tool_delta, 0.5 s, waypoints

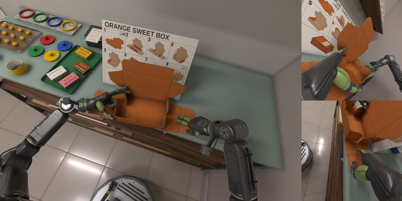R 234 627 153, 15 97 -18, -63 23 74, 57, tips 24 75 101, 27 144 96, -3 152 103, -10 37 59, -21 38 54. L -106 589 262, 87 13 -47, -49 20 -85, 96, tips 15 4 124, 27 -143 97, 6 -137 117, -10 -37 59, -21 -38 54. Base. Camera 1510, 6 89 46, 100 -6 0

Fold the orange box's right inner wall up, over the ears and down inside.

R478518499500500500501t500500501i500500500m506502498r500500500l500500500 L492501502499501494500t500500500i500500500m484506503r500500500l501500500 B500500500
